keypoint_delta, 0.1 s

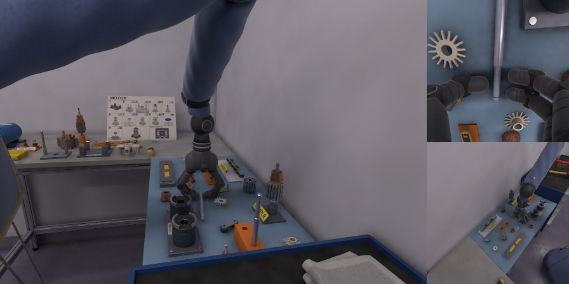R -29 414 726, 0 100 0, -100 0 -9, 26, tips 0 -25 159, 15 24 160, -15 24 160. Base. Camera 417, 1 28 96, 100 -4 0

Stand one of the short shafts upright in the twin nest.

R500500500494501500507501501t500505500i500496500m500496500 B500500500
